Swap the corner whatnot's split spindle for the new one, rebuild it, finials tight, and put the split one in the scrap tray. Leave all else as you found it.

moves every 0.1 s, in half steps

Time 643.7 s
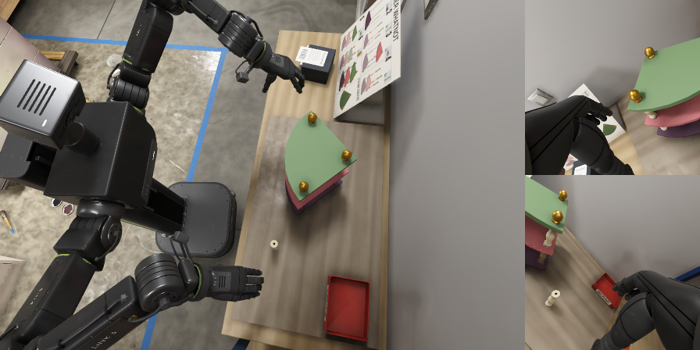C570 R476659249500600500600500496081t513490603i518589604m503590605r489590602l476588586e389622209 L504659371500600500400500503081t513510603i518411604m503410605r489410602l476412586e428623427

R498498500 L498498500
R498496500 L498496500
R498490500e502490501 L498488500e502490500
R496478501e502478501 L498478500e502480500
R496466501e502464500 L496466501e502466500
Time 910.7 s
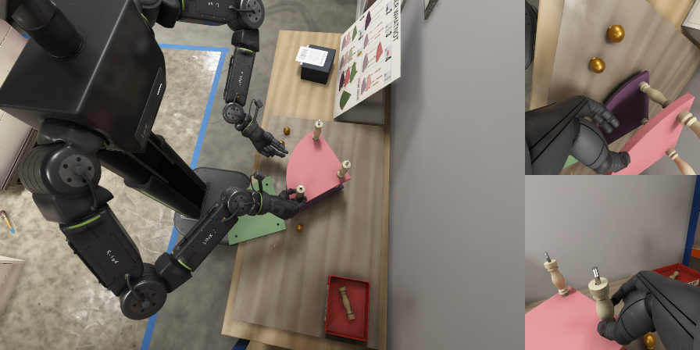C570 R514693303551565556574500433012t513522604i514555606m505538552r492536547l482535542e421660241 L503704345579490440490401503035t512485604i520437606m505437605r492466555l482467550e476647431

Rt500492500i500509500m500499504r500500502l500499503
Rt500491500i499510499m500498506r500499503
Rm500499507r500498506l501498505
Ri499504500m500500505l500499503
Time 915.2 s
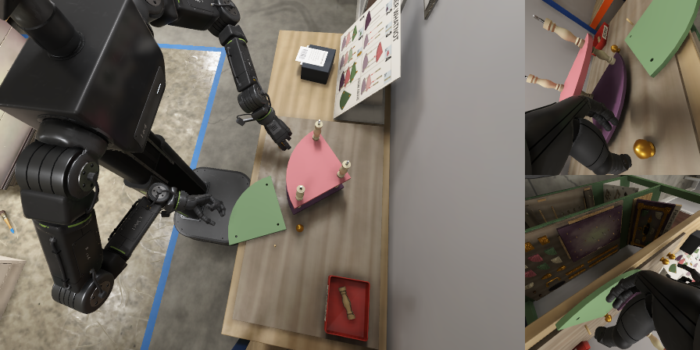C570 R445721292572525435545554571035t512515604i520563605m505563605r492534555l482533550e384661243 L502717360521597515442500581042t512488604i520433606m505433605r492466555l482467550e456657442

R467558522376430518500e471534554 L503510520465440537500
R511554539378430518500 L504506515476458525500
R544546546390436516500 L502504508485476515500
R555538547405444516500
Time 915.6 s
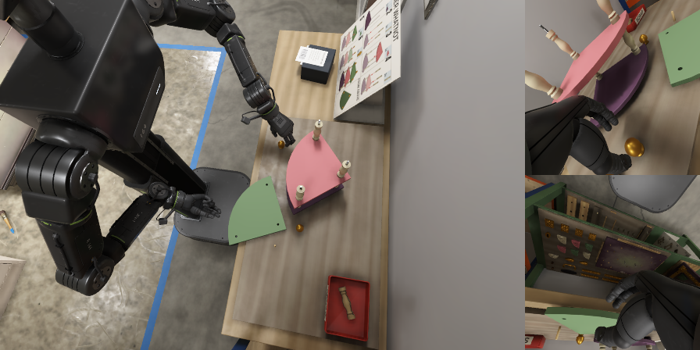C570 R443729297592495461518593531035t512515605i520563605m505563605r492534555l482533550e382667252 L502718363501600501421500562042t512488604i520433606m505433605r492466555l482467550e452658443

R548526538427458514500
R535518528449470510500 L498500501
R519510515471482506500
hold
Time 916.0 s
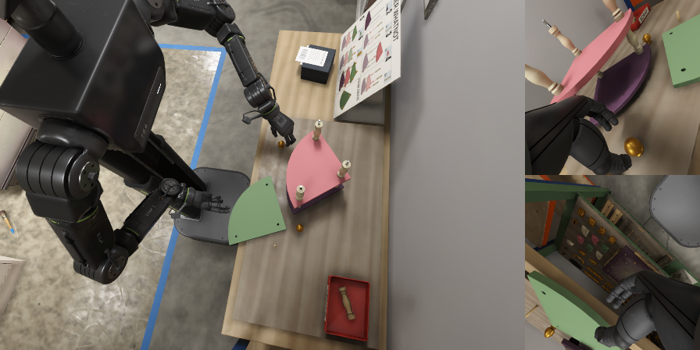C570 R450733304598491482509600501035t512515605i520563605m505563605r492534555l482533550e387671257 L502719363500600500420500561042t512488604i520433606m505433605r492466555l482467550e452658444

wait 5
L498498499
hold
hold
R516498498499502498500t500502500i500499500m500499500
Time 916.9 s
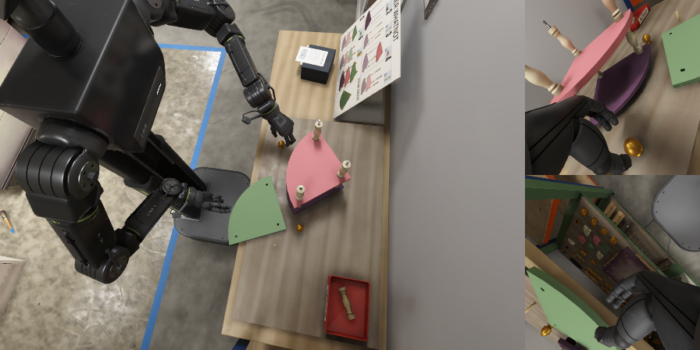C570 R451733304598492484508600499035t512515605i520563605m505563605r492534555l482533550e387672257 L502719363500600500420500561042t512488604i520433606m505433605r492466555l482467550e452658444

R534496495t501515497i500492499m500493498r500500499 L499500498
R548494493t500502500i500497500m500498500r500500501
R551494490500502500500t501510498i500494499m500495499r499500500
R547494491t502523491i499488496m500488496r500500498l500501498
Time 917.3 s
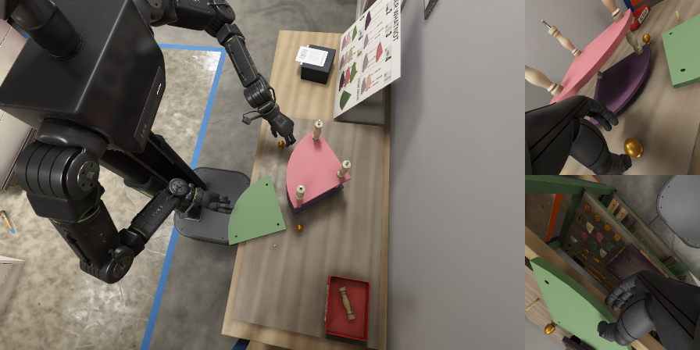C570 R457732303598491483509600498024t513522604i520558605m505559605r492534555l482533550e389672257 L502719363500600500420500561042t512488604i520433606m505433605r492466555l482467550e452658443

R540496493t500502501i500496500m500496501r500500501l500500501
R526496495t499493502i500499501m500498501r500500501
Rt501510497i499494499m500495499r499500500l501500500
Rt505535480i498481492m499482491r500500497l501500498
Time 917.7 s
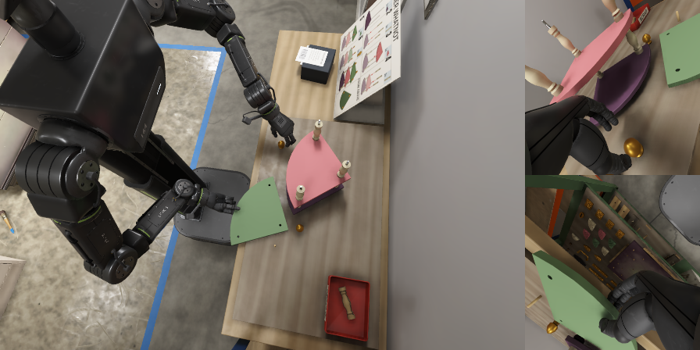C570 R462732302598491482509600498009t513530603i519551604m505552604r491534555l482533550e392673257 L502719363500600500420500561042t512488604i520433606m505433605r492466555l482467550e452658443

Rt506541474i497479490m499480489
Rt507540469i496477488m499478487l501500498
Rr500500498l500500498
Rt507541468i493476488m499478487r500500498
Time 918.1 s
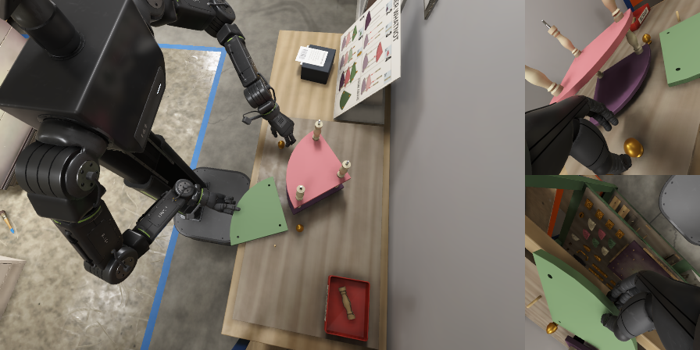C570 R462732302598491482509600499006t514532602i521550604m505551604r492534552l483533547e392673257 L502719363500600500420500561042t512488604i520433606m505433605r492466555l482467550e452658443

Rr500500498l500500498
hold
Ri496475487m499477486r500500498l500501498
hold
hold
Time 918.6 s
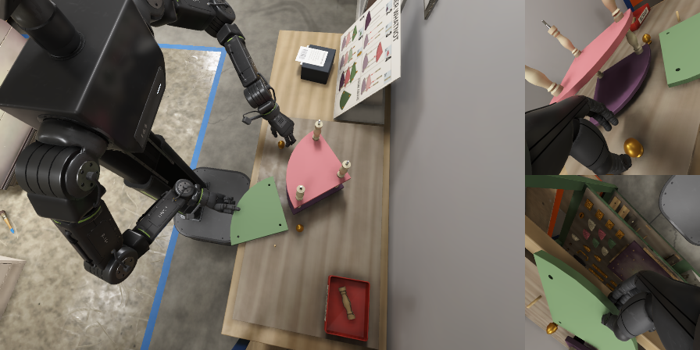C570 R462732302598491482508600498006t513532602i519550604m504550604r492534550l482534545e392673257 L502719363500600500420500561042t512488604i520433606m505433605r492466555l482467550e452658443

Rt504524488i499487495m500488494
Rt501500500i501500500m501500500r500500501l500499501
Rt500499500i501501500m500501500
Rt500499499i500502500m500502500
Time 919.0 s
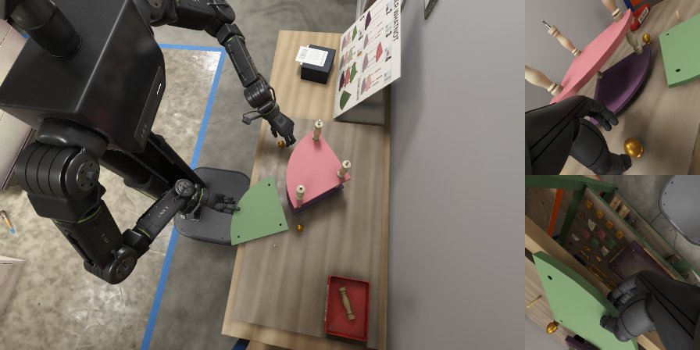C570 R462732302598491482509600498010t513529603i520552605m505552604r492534550l482533545e392673257 L502719363500600500420500561042t512488604i520433606m505433605r492466555l482467550e452658443

Rt500499499i499502500m500502500
Rt500499499i499503500m500503500
Rt500489501i500509501m500509501r500500502l500500501
Rt500486502i500510501m500510501l501499502
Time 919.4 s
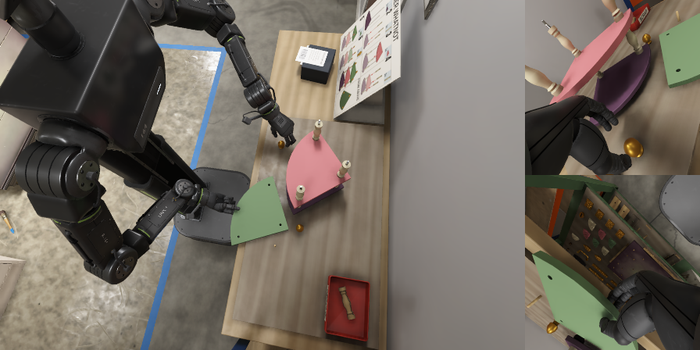C570 R462732302598491482509600498021t513524603i520558605m505558605r492533551l482533546e392673257 L502719363500600500420500561042t512488604i520433606m505433605r492466555l482467550e452658443

Rt500488502i500507500m500507501
Ri500503500r500500502l500500501
Rl500500502
Rm500501500r500500502
R490500501
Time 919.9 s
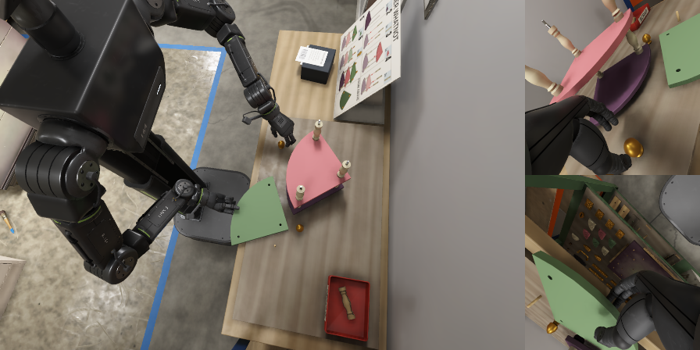C570 R462732302598491482509600498035t513515604i520563605m505563605r492533554l482532549e392673257 L502719363500600500420500561042t512488604i520433606m505433605r492466555l482467550e452658443

R473502506r500500502l500500501
R455504509
R441506510
R443504510l500501501
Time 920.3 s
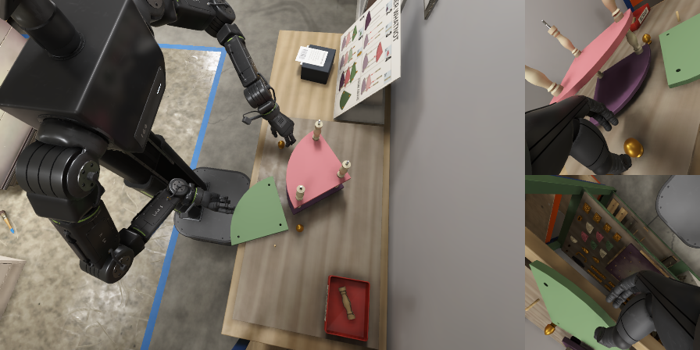C570 R456733303598491482509600498036t513515604i520563605m505563605r492533555l482532549e389672257 L502719363500600500421500561042t512488604i520433606m505433605r492466555l482467550e452658443

R452504507
R468502505
R482500503
hold
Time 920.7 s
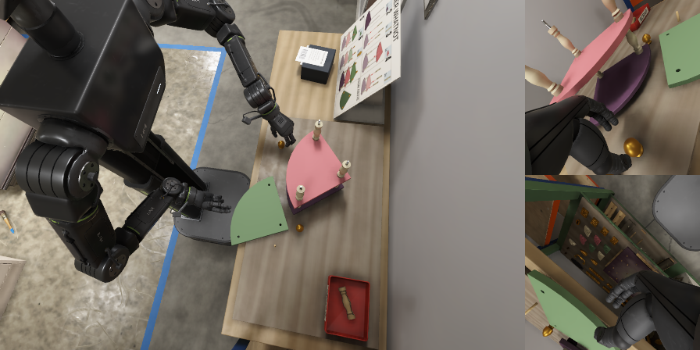C570 R451733304598491482509600498036t513515604i520563605m505563605r492533555l482533550e386672258 L502719363500600500420500561042t512488604i520433606m505433605r492466555l482467550e452658443

L498498501
R498500501
hold
R500500500t500503500i500497500m500497500
R518498497t500507499m500497499
R536496494500498500500t502524494i499488498m500489497r500501498l500500498
R550494492t500501500i500498500m500499500r499500500l501500500
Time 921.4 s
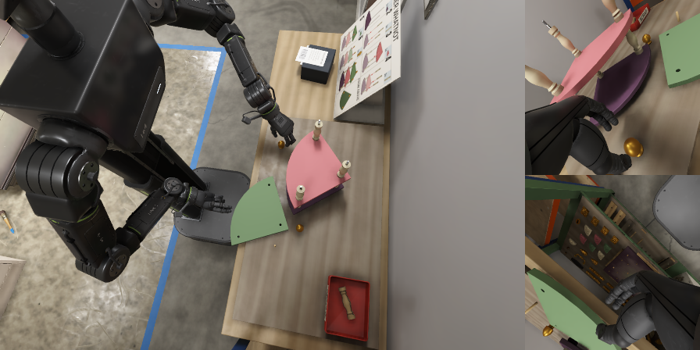C570 R453733304598491482509600498024t513523603i519559605m505559604r492534555l482533550e387672258 L502719363500600500420500561042t512488604i520433606m505433605r492466555l482467550e452658443

R554494491t501514496i499491498m500492498r500500499l500500499
R549496490t499493503i501501501m500501502r500500501l500500501e529502494
R542496492t499499501i501498500m500497501
R526496495t500500501i500499500m500500501
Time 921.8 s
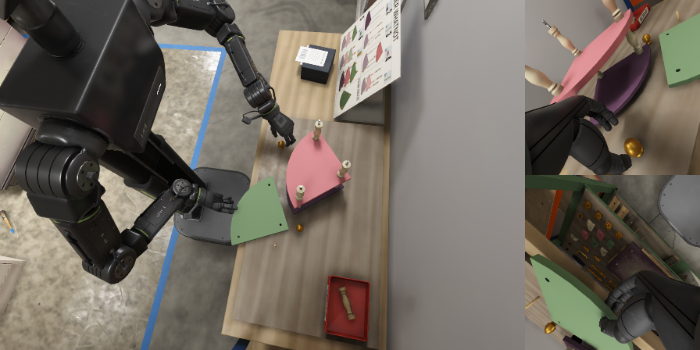C570 R461732302598491483509600498016t513526604i520554605m505556605r492534555l482533550e392673257 L502719363500600500420500561042t512488604i520433606m505433605r492466555l482467550e452658443

R513498496t500506498i500496499m500496499r500500499l500500499
R504498499t501508498i499496499r500500498
Rt500503500i500499500m500498500r499500500l501500500
Rt502521492i499491497m500490496r500500499l501500499
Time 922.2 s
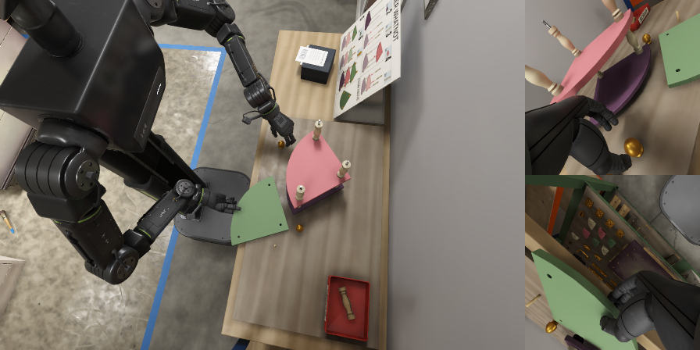C570 R463732302598491483509600498010t513529603i519552604m505552604r492534554l482533549e393673257 L502719363500600500420500561042t512488604i520433606m505433605r492466555l482467550e452658443

Rt506537477i497481491m499482490r500500498l500500498
Rt508542467i496476487m499478486l500500498
Rt507540468r500500498l500500498
Rt507541468i498475487m497477486r500500498l501501498
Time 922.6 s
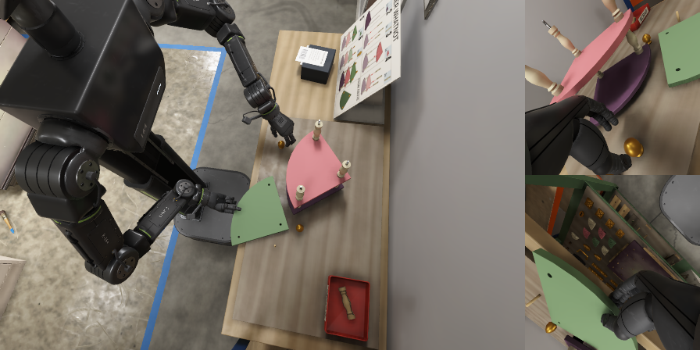C570 R463732302598491483509600498005t514533602i519551604m506551604r492534552l482533547e393673257 L502719363500600500420500561042t512488604i520433606m505433605r492466555l482467550e452658443

Rt507540468r500500498
Rr500500498l501501498
hold
Rt507541467r500500498l500500498
hold
